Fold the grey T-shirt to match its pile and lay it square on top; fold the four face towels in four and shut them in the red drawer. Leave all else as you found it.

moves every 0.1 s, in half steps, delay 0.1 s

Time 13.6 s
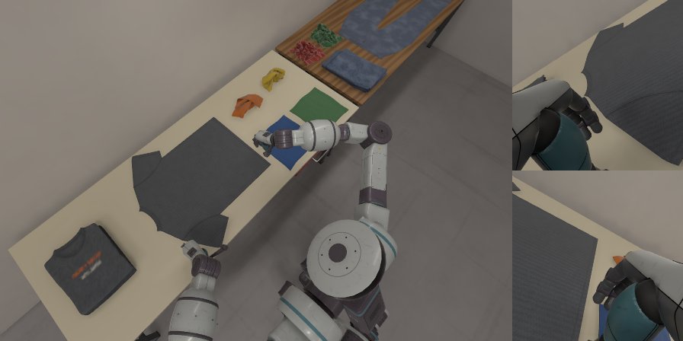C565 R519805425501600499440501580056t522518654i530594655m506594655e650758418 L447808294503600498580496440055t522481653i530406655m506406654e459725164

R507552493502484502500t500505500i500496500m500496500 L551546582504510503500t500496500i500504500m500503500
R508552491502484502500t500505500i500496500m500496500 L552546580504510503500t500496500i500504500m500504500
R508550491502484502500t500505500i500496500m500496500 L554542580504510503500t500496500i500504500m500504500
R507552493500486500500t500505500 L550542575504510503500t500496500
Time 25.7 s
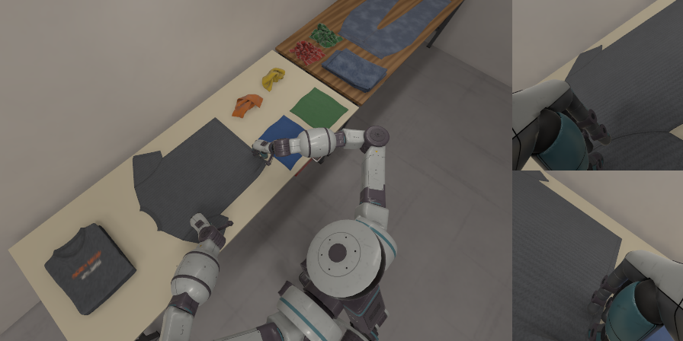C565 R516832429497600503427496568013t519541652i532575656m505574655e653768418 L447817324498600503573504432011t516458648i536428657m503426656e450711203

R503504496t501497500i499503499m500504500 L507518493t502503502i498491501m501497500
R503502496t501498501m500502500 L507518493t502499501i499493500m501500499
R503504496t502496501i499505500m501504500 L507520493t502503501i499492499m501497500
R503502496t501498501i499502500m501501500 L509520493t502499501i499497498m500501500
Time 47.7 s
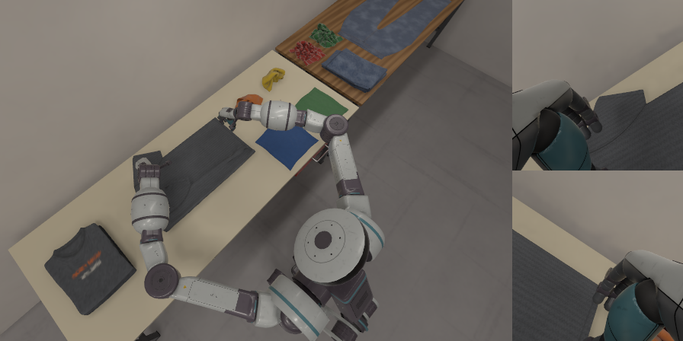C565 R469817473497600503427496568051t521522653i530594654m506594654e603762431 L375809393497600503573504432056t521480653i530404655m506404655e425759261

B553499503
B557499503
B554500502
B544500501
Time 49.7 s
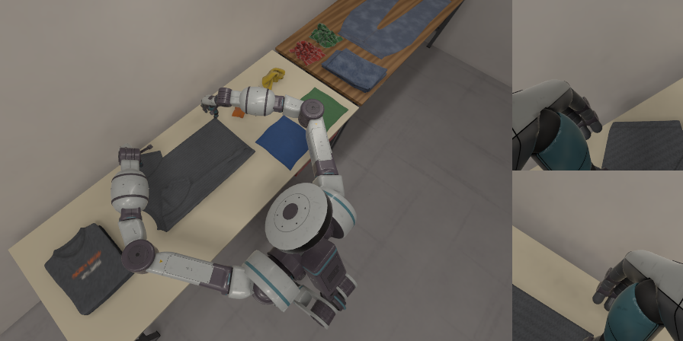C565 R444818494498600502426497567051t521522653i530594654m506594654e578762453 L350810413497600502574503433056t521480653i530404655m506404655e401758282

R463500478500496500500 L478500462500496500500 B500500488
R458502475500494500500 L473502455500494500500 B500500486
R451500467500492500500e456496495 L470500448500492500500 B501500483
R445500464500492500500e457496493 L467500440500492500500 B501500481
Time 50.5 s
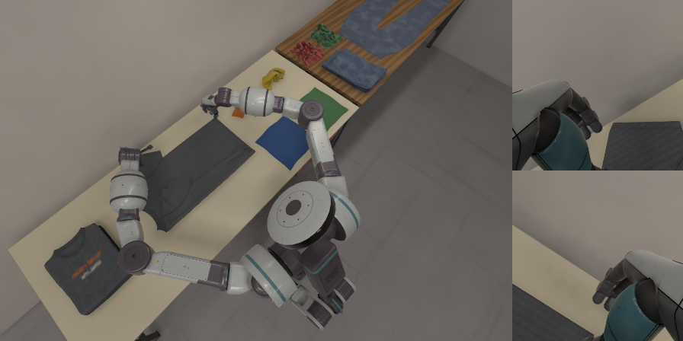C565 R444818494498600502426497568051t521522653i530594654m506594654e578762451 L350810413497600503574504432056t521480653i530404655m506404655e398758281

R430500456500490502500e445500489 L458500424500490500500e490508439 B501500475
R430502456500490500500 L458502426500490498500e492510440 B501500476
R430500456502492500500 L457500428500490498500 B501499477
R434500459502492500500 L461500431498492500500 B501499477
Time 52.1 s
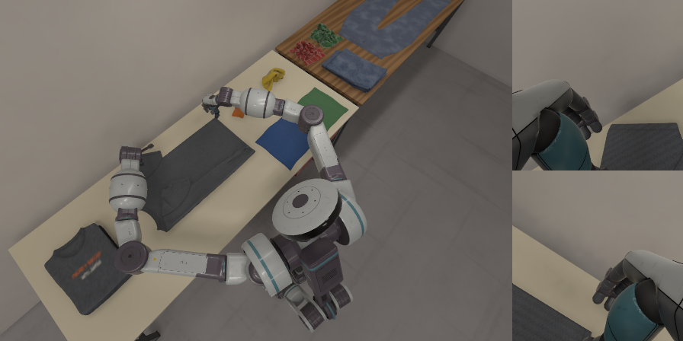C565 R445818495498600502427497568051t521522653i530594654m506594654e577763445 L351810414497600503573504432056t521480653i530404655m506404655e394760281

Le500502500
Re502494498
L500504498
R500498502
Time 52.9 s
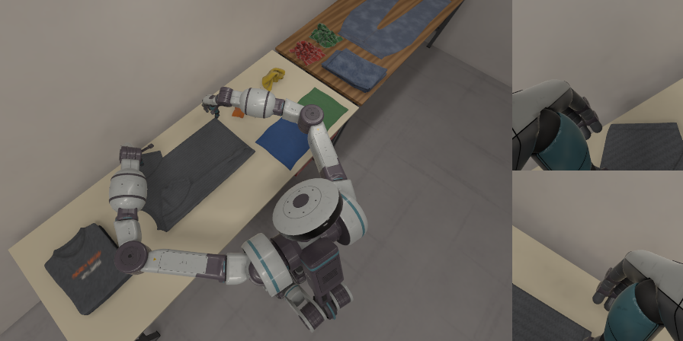C565 R445818495498600502427497568051t521522653i530594654m506594654e577762445 L351810414497600503573504432056t521480653i530404655m506404655e395760281

R512534500 L476544536
R512532500 L476542536
R511530498 L476540536500502500500
R513528496 L474538534t500499500i500501500m500501500
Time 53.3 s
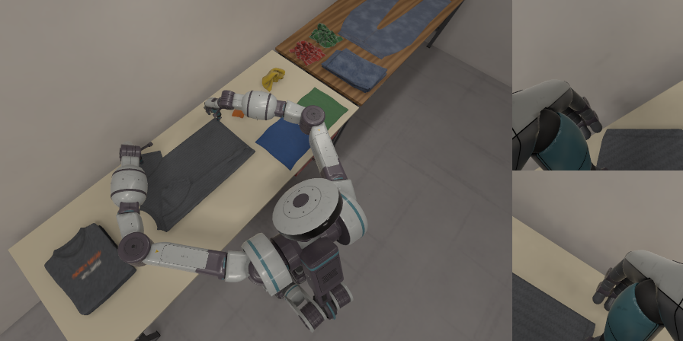C565 R448825495498600502427497568051t521522653i530594654m506594654e580765445 L346819422498600502573503432056t521480653i530404655m506404655e395762289

R513528496500502500500 L476538535
R512528498e514506502 L478536533
R506518501 L486522522
R502506500 L495510507
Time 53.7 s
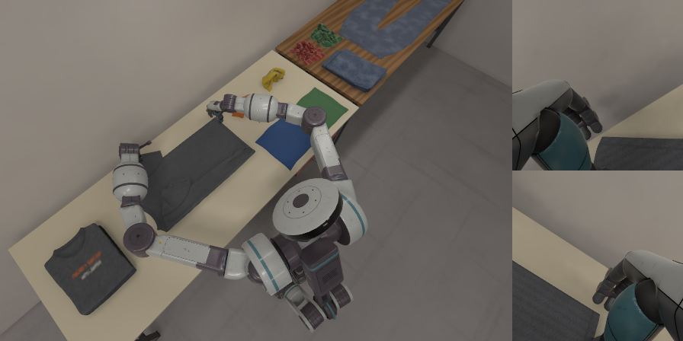C565 R450830494498600502428497569051t521522653i530594654m506594654e582768446 L342826429498600502573502431054t521479653i530405655m506405655e397764298

hold
hold
hold
hold
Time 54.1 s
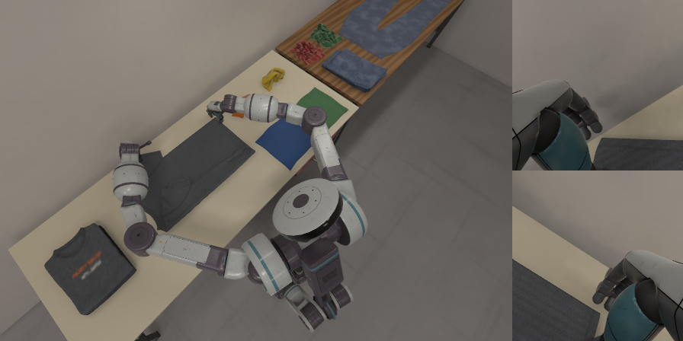C565 R450830494498600502428497569051t521522653i530594654m506594654e582768446 L341827429498600502573503432054t521479653i530405655m506405655e397765300

L500502502
R500502500 L498502502
L500500502
hold
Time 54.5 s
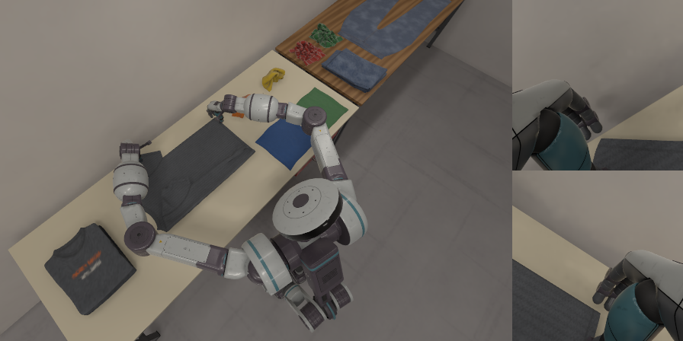C565 R450831494498600502428497569051t521522653i530594654m506594654e582768446 L341827429498600502573503432054t521479653i530405655m506405655e397765300

hold
hold
R498512500 L498516498
R496524499 L499532496e499520496
R496532501 L499544496
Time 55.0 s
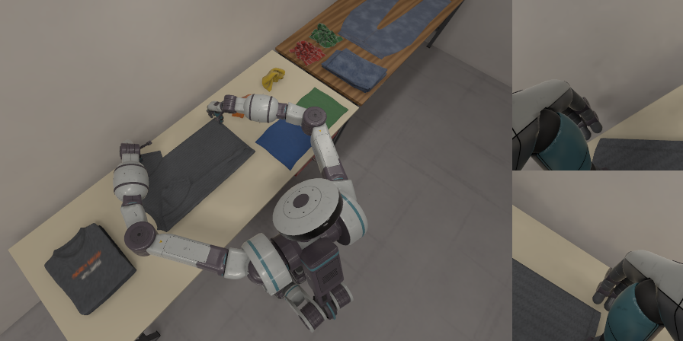C565 R450832494498600502427497569051t521522653i530594654m506594654e582768446 L341829429498600502573503431054t521479653i530405655m506405655e397765300

R496530501 L499542496
R498526502 L500532498
R500522500 L500524498e500502502
R500518500 L500520500e501492504
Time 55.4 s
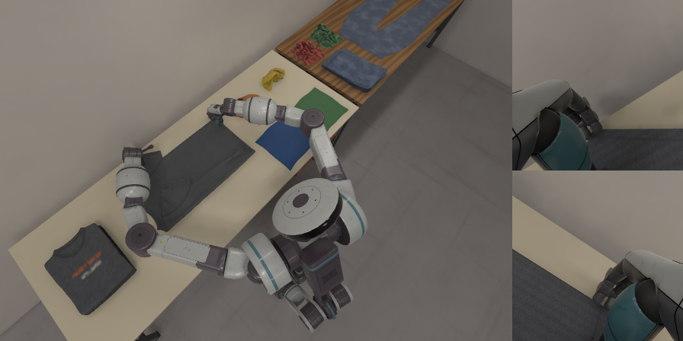C565 R449838494498600502427497569051t521522653i530594654m506594654e581771446 L341836428498600502573503432054t521479653i530405655m506405655e397769299

R500518500 L500518500e501492504
R500510500 L500512500e502492500
hold
R500508502
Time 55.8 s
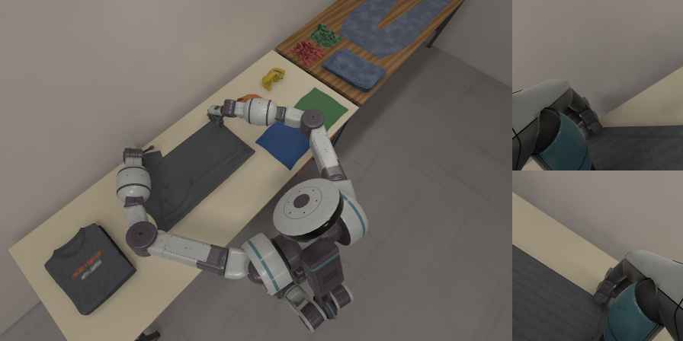C565 R450840494498600502427497569051t522523653i530594654m506594654e581773446 L341838428498600502573503431054t521479653i530405655m506405655e397767300

Rt500499500 Lt501501500
hold
Rt500501500i500499500m500498500 Lt501499500i500502500m500502500
R500508500t500502500i500498500m500499500 L500510500t501496500i500503500
R502508498t500507500i500495500m500498500 L500508498t501492499i500506499m500503499
Rt501512499i500493499m500497499 L503508496t501487499i500508499m500504499
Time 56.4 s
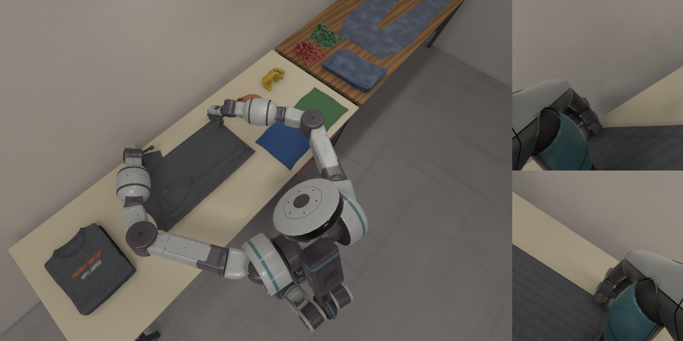C565 R450840494498600502427497569049t522523653i530593654m506593654e581773446 L341838428498600502573503431052t521478653i530406655m506406655e397767301

R502508498t501511499i500493499m500496499 Li500507499m500504499
R502508498t501510498i500494499m500495499 L502508498t501491499i500505500m500504500
R504506499i500495500m500496500 L502506498t501493499i500505500m500504500
R502506498t500505500i500496500m500496500 L503506496t501494499i500504499m500504500
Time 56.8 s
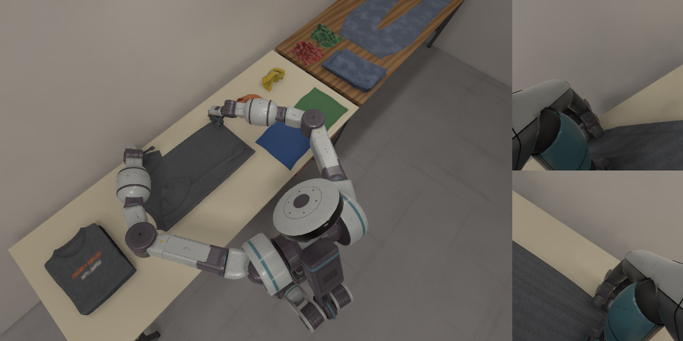C565 R450840493498600502428497569032t522534652i530585654m506589653e582773446 L342838428498600502573503431034t522467652i530415654m506411654e397767299

R503504496t500504500m500497500 L501506496t500495499i500504499m500504499
R503504496t500504500i500497499m500496500 L501506496t500496500i500504500m500504500
R502504498t500504500i500496500m500496500 L503506496i500503500
R502504498t500503500i500496500 L503504496t500496500i500503500m500503500
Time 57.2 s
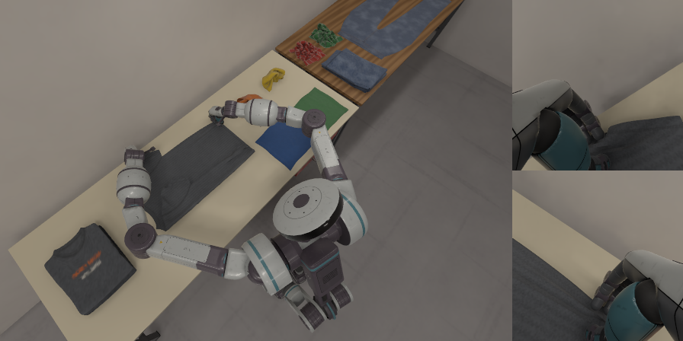C565 R451840493498600502427497569022t522540651i530581653m506584653e583773446 L343838427498600502573503431023t522461651i530419653m506416653e397767298

R505504497t500504500i500496500m500497500 L503506496t500496500i500503500m500504500
Rt500504499i500496499m500497500 L503506496i500503500
R504504499t500504499m500496499 L503504496t500496499i500504499m500503500
R502504498i500497500m500497500 L502506498t500496499i500504499m500503500
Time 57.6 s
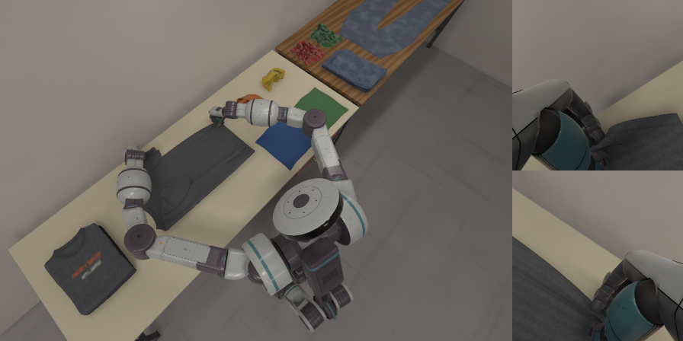C565 R452840492498600502427497569014t523544651i530577653m506580653e584773446 L343838426498600502573503431015t523457651i529423653m506420653e396767297

R503504496i500498500 L502504498m500503500
R503504496t500502500i500498500m500498500 L503504496
R505502497t500502500i500498499 L503504496t500498500i500502500m500502500
Rt500502500i500497499m500498500 L503504496t500498500
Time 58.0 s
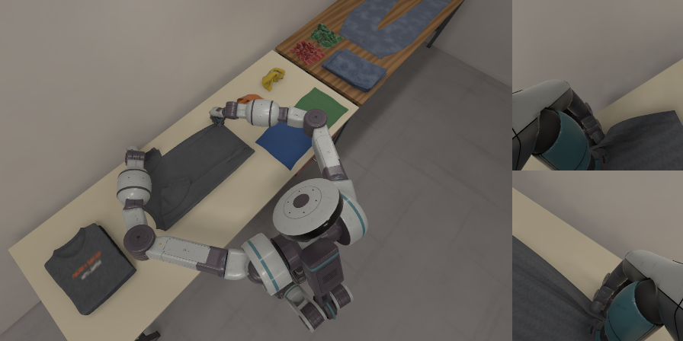C565 R452840491498600502428497569008t523547650i530574653m506577653e585773446 L344838426498600502573503432008t523453650i529427652m506423653e396767296

L503504496i500502500m500502500
L502504498t500498500i500502500
Rt500502500i500498500m500498500 Li500502500m500502500
Lt500498500i500502500
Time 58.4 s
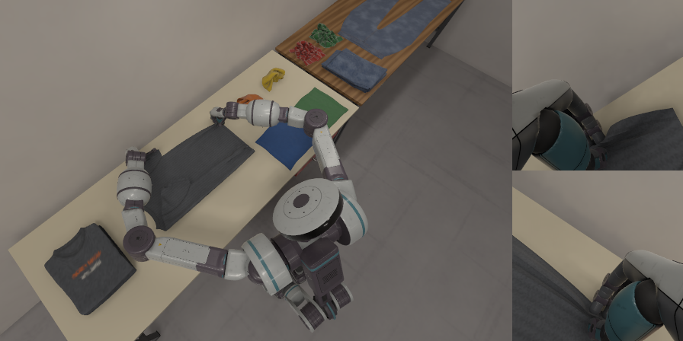C565 R453840491498600502427497569005t523548650i530573652m506576653e585773446 L345838425498600502573503431004t523451650i529428653m506425653e396766296

Ri500498500 Lt500498500i500503500m500502500
Rt500502500i500497500m500498500 Lt500497500
Lt500497499i500503499m500502499
Rt500503499i500497499 Lt500496499i500504499m500502500
Ri500496499m500497499 Lm500502500
Rt500503499
Lt500496499i500504499
Lt500495499m500501500
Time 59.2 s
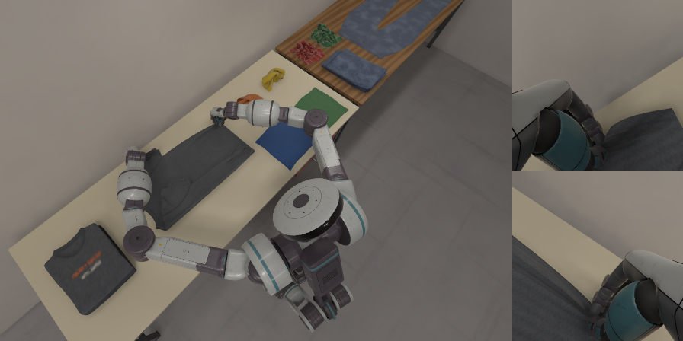C565 R453840491498600502427497569001t523550650i530571653m506572653e585773446 L345838425498600502573503431001t522451651i529430653m506429653e396766296

Rt500504499 Li500505499
R500502500 L500496498m500502500
R500498500 L505480495t500495498
R502492500 L507464493t500494498i500506498
R502488498 L510452489m500502499
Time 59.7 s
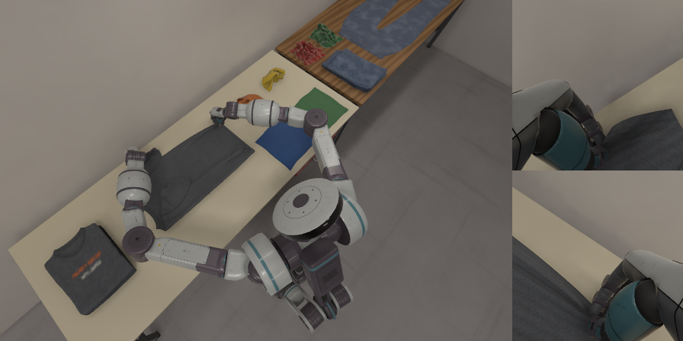C565 R453840491498600502427497569001t523550651i530571653m506572653e586773447 L345836424498600502573503432000t522450651i530430654m506431653e396766295

R503486496e506486501 L514454488e499488480
R503488494 L514456486
R505488497 L514460486
R505488497 L515458484
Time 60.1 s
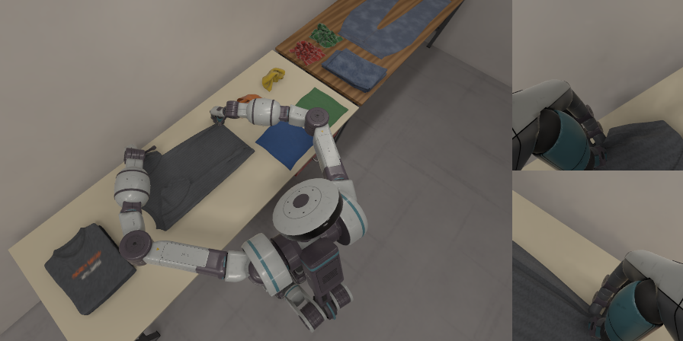C565 R454837490498600502427497569001t523550651i530571653m506572653e586771447 L348826422497600502573504432000t522450651i530430654m506432653e395762291

R505488497 L519460483
R505488495 L521460481
R507488495 L522464479
R507488495 L524464478
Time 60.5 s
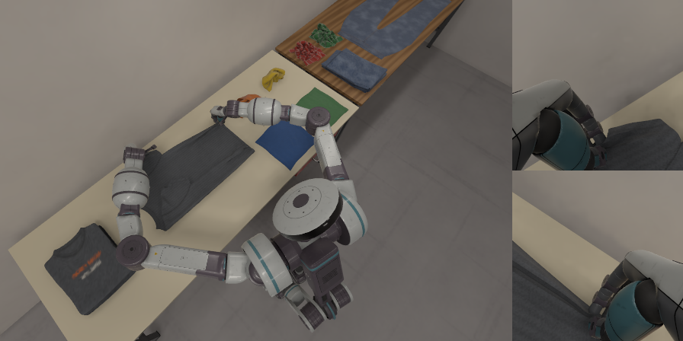C565 R455835490498600502428497569001t523550651i530571653m506572653e588770447 L352818418497600503573504432000t522450651i530430654m506432653e395759286

R507490495 L524466478
R505490493 L524466476e497498471
R505490493 L526470476e499500469
R507492493 L527472474
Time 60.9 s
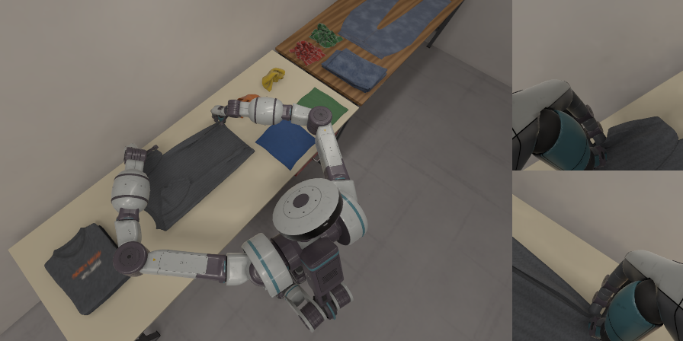C565 R456833488498600502428497569001t523550651i530571653m506572653e590768447 L357811413497600503573504432000t522450651i530430654m506432653e395757280

R507494493 L529474472
R509494493 L531476473
R507494493 L529478472
R509494493 L529482470
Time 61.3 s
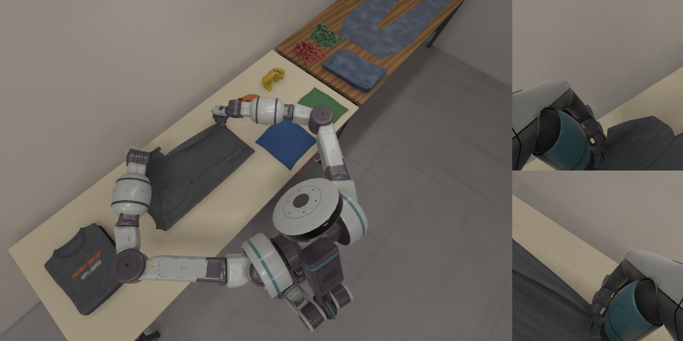C565 R457831487498600502428497569001t523550651i530571653m506572653e591767447 L363806408497600503573504432000t522450651i530430654m506432653e395755273

R507494493 L531484471
R507494493 L532486469
R508496491 L534488469
R510498491 L532490469
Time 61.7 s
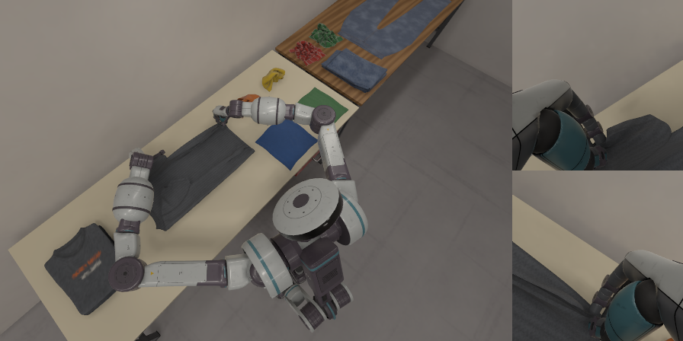C565 R459830485498600502428497569001t523550651i530571653m506572653e593767447 L369803401497600503573504432000t522450651i530430654m506432653e395754267

R508496491 L534494469
R507498493 L532498469e501512468
R509498493 L533500471
R509500493 L531504471
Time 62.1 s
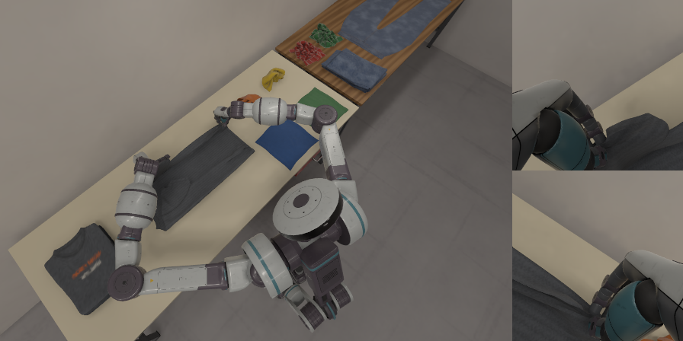C565 R461830484498600502428497569001t523550651i530571653m506572653e595767448 L376802395497600503573504431000t522450651i530430654m506432653e395755260

R509500493e512492500 L531504471
R507502493 L532508469
R508500491 L532510469
R508502491 L531514471
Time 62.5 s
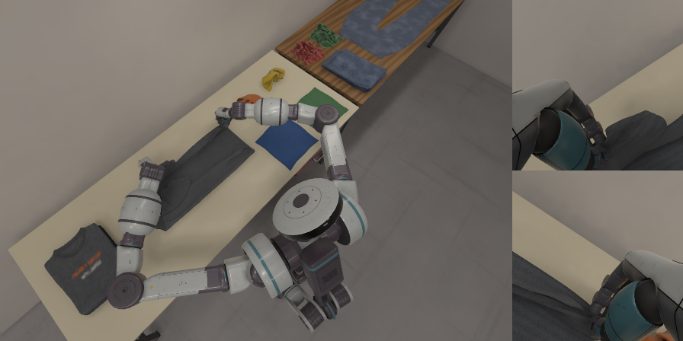C565 R462830482498600502428497569001t523550651i530571653m506572653e597766448 L382803389497600503573504432000t522450651i530430654m506432653e396757254

R507502493 L531516473
R507504495 L529520472
R507504495 L529522474
R507506493 L527524474
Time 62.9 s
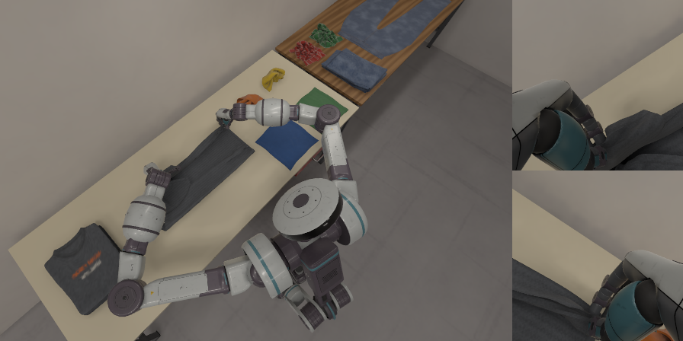C565 R464830481498600502427497569001t523550651i530571653m506572653e599766448 L389807383497600502573504432000t522450651i530430654m506432653e397758248

R507506493 L526526476
R507506495 L524528476
R507506495 L522530477
R505508495 L522532479
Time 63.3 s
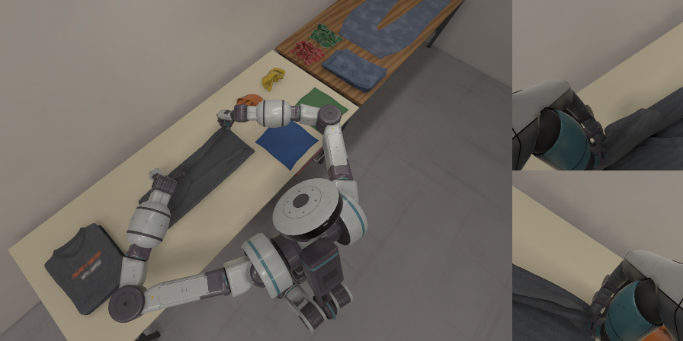C565 R465831480498600502428497569001t523550651i530571653m506572653e601767448 L394812378497600502573504432000t522450651i530430654m506432653e398761244

R505510495 L522534479
R505510495 L519536481
R505510495 L519536483
R505510497 L517536485
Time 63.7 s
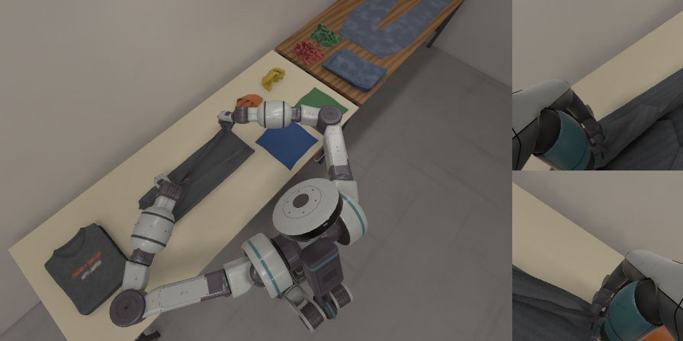C565 R466833478498600502427497569001t523550651i530571653m506572653e602768448 L398819374497600502573504432000t522450651i530430654m506432653e399763240

R504510499e502506500 L517540485e502518488
R502510498e502502500 L513542486
R503510496e502502500 L512542488
R503510496e502502500 L510540491
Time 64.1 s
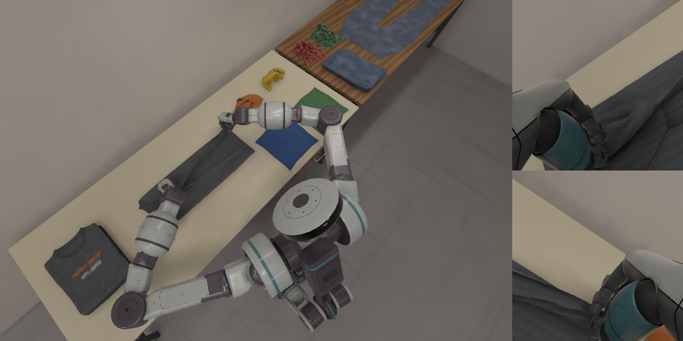C565 R467835478498600502427497569001t523550651i530571653m506572653e602768448 L401827371497600502573503432000t522450651i530430654m506432653e399766238

R502508498e500502500 L507532495
R502506500e500502500 L503518496
Re500500500
hold
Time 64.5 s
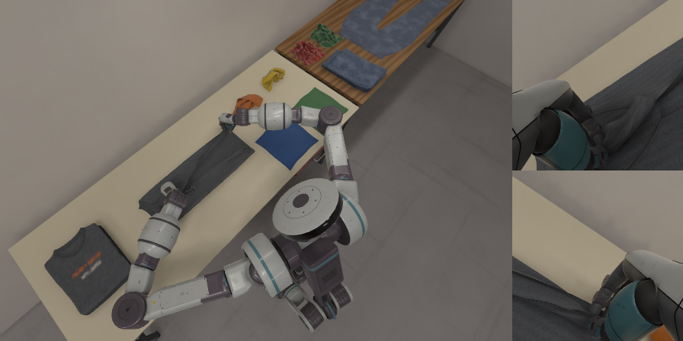C565 R467837478498600502427497569001t523550651i530571653m506572653e603769448 L402833370497600502573503431000t522450651i530430654m506432653e399767237

hold
hold
R500500500
hold
R500498500
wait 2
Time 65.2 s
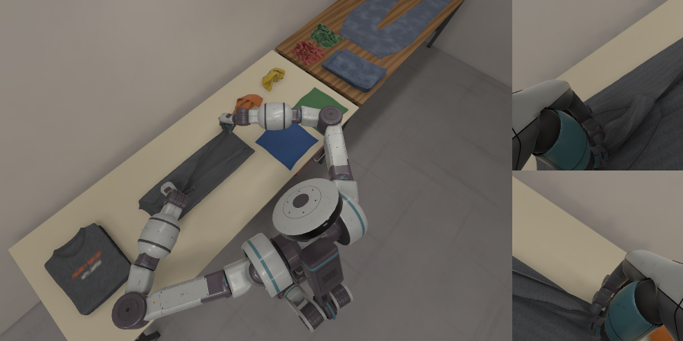C565 R467836477498600502427497569001t523550651i530571653m506572653e603769448 L402832370498600502573503432000t522450651i530430654m506432653e399767237

hold
R498498502 L493486505
R498496502 L486472512
R495494503 L479464515
R497494506 L479466517
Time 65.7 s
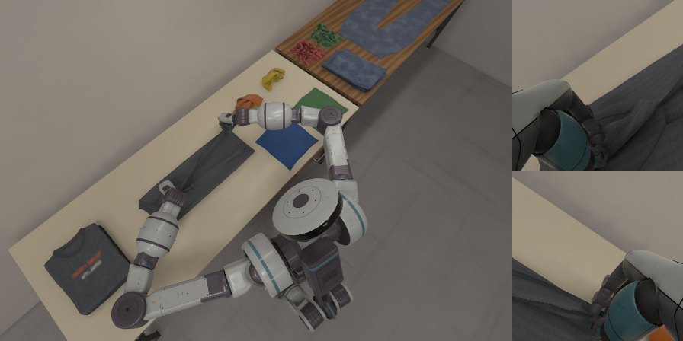C565 R467836478498600502427497569001t523550651i530571653m506572653e603768448 L400829371498600502573503431000t522450651i530430654m506432653e399767237

R495494505 L479466517
R495492503 L479468517
R495494503 L477470516
R495494505 L477470518
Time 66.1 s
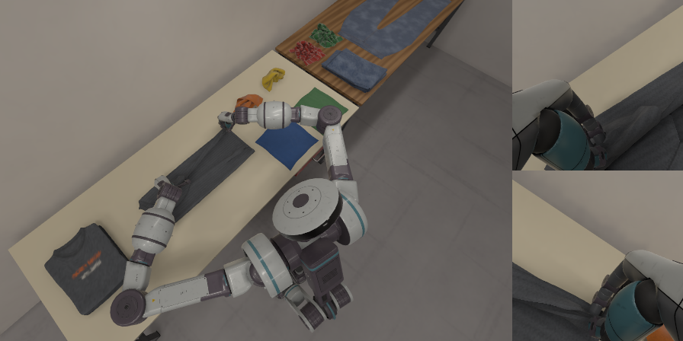C565 R466834479498600502427497569001t523550651i530571653m506572653e602768448 L396822375498600502573503432000t522450651i530430654m506432653e399764240

R495494505 L477472518
R493494505 L474472520
R493494505 L474472520
R493494505 L474472520
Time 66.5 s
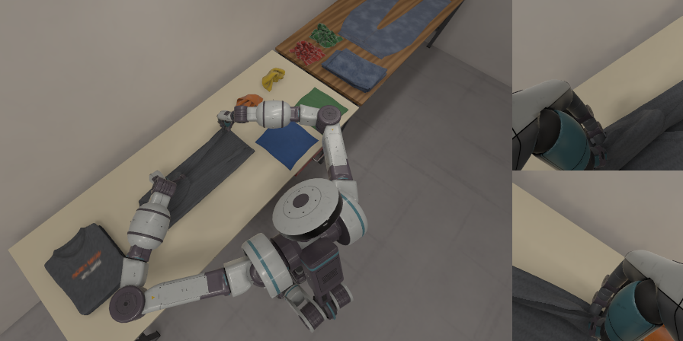C565 R465833480498600502427497569001t523550651i530571653m506572653e601768448 L391816379498600502573503432000t522450651i530430654m506432653e398762243

R495494505 L474474520
R495496505 L474476520
R497496504 L479482517
R497498504 L488494510
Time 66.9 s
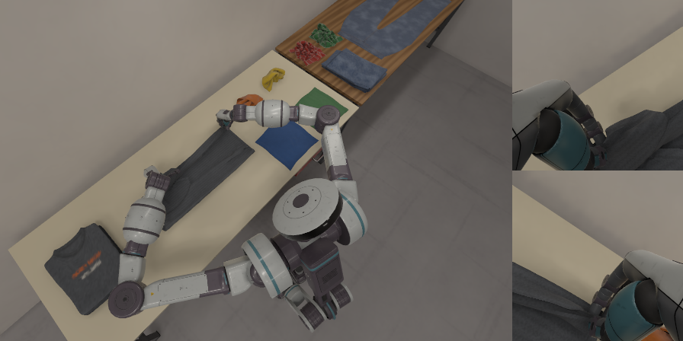C565 R464832481498600502427497569001t523550651i530571653m506572653e599767448 L386811383498600502573503431000t522450651i530430654m506432653e397760247

R500500502 L500512498
R502504498 L510526488
R505506497 L515534482e501518480
R505508497 L515534482e501520480
